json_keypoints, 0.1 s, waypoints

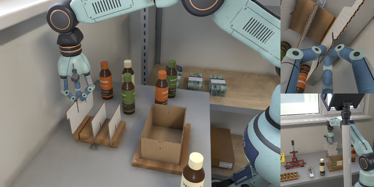R 626 66 999, 0 0 -100, 100 -8 0, 1, tips 0 -10 144, 6 5 143, -6 5 143. Base. Camera 336 640 1399, 14 -83 -54, -99 -16 -1
{"arm": {"points": [626.1, 65.9, 1119.5, 615.4, 67.2, 999.5, 636.3, 65.5, 999.4], "thumb": [0.0, -9.9, 144.3], "index": [6.4, 4.5, 143.1], "middle": [-6.2, 4.6, 142.9]}, "base": [0.0, 0.0, 0.000]}

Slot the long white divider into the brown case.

{"arm": {"points": [595.2, 71.2, 1169.5, 584.4, 72.4, 1049.5, 605.0, 70.7, 1049.4], "thumb": [0.0, -1.9, 140.5], "index": [-1.6, -2.5, 137.1], "middle": [0.8, -2.4, 137.9]}, "base": [-0.1, -0.4, 0.000]}
